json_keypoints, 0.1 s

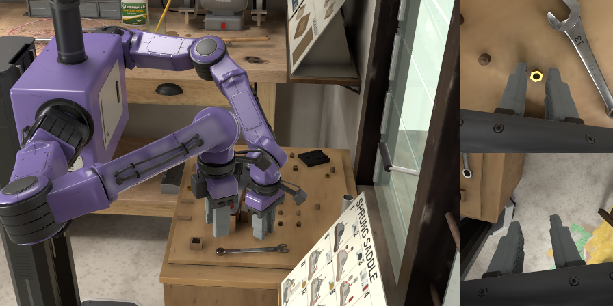R 409 -351 1038, 0 0 -100, 42 -91 0, 34. L 500 -108 830, 0 0 -100, -58 -82 0, 25. Base. Camera 490 -1301 1793, -5 85 -53, 100 6 1
{"right": {"points": [408.4, -350.7, 1157.8, 397.6, -326.2, 1037.8, 420.1, -374.9, 1037.8]}, "left": {"points": [500.6, -107.7, 950.3, 487.3, -126.0, 830.3, 513.3, -89.3, 830.3]}, "base": [0.0, 0.0, 0.000]}

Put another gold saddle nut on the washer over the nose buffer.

{"right": {"points": [408.4, -350.6, 1157.8, 397.6, -326.1, 1037.8, 420.1, -374.8, 1037.8]}, "left": {"points": [500.3, -108.0, 948.1, 487.1, -126.4, 828.2, 513.1, -89.7, 828.1]}}
